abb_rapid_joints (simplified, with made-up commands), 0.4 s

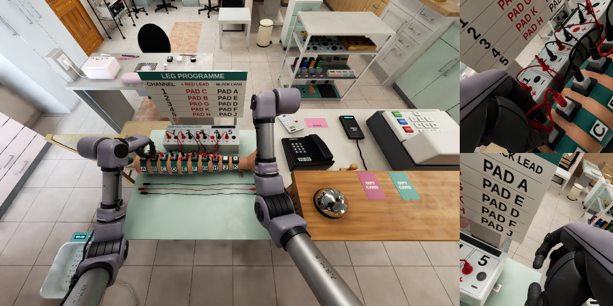R joints 49 -16 77 -8 -92 13, 677 -110 1071, -5 21 -98, 100 -4 -6, 9, tips 16 29 108, 22 63 109, 5 43 74, -11 40 66, -27 38 59. L joints 24 24 102 38 -89 -14, 566 358 980, -1 0 -100, -92 39 1, 8, tips 15 -35 125, 21 -58 126, 5 -58 125, -11 -40 66, -27 -38 59. Torso joints 802. Base. Head 0 60. Camera 227 0 1579, 50 0 -87, 0 -100 0
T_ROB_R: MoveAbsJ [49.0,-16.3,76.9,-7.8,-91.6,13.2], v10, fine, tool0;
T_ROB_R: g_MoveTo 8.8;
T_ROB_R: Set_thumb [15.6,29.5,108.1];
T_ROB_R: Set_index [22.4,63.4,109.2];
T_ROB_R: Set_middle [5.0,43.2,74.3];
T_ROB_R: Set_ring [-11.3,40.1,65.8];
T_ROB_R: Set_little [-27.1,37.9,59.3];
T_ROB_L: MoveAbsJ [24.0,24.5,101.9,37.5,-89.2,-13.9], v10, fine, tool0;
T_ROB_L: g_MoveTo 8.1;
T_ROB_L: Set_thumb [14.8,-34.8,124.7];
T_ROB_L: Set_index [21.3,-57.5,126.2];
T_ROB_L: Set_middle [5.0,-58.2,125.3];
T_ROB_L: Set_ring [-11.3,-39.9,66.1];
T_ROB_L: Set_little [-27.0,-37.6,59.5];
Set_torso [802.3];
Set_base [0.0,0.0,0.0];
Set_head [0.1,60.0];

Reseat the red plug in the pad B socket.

T_ROB_R: g_MoveTo 9.1;
T_ROB_R: Set_index [22.2,63.3,109.2];
T_ROB_R: Set_middle [5.0,43.2,73.6];
T_ROB_R: Set_ring [-11.4,40.4,65.5];
T_ROB_R: Set_little [-27.4,37.8,59.4];
T_ROB_L: g_MoveTo 0.0;
T_ROB_L: Set_thumb [15.2,-38.8,123.0];
T_ROB_L: Set_index [20.8,-53.0,124.5];
T_ROB_L: Set_middle [5.0,-51.8,125.4];
T_ROB_L: Set_ring [-11.3,-39.9,66.5];
T_ROB_L: Set_little [-27.1,-37.6,59.6];
Set_base [0.0,0.1,0.0];
Set_head [0.3,60.1];
